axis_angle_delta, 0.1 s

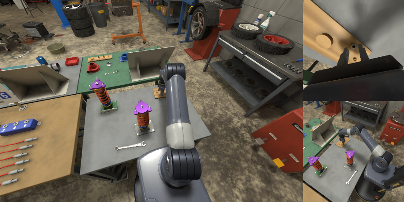R 653 -148 43, 0 0 -100, -79 62 0, 32. Base. Head -16 52. Camera 15 133 802, 60 -17 -79, -27 -96 0

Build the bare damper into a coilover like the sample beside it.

position: 0.0 0.0 -1.5; rotation: -0.26 -0.96 0.11 0.1
base: 0.0 0.0 0.0
